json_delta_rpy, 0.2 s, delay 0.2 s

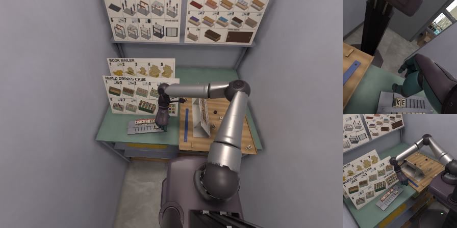R 365 207 139, -1 -5 -100, -99 13 0, 19, tips 15 23 124, 15 71 126, 6 44 73, -10 40 66, -22 39 59. Base. Head 3 57. Camera 13 157 842, 54 3 -84, 5 -100 0

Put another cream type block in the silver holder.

{"arm": {"position": {"x": -23.4, "y": -50.6, "z": 4.2}, "rotation": {"roll": -2.5, "pitch": 1.1, "yaw": -9.1}}}
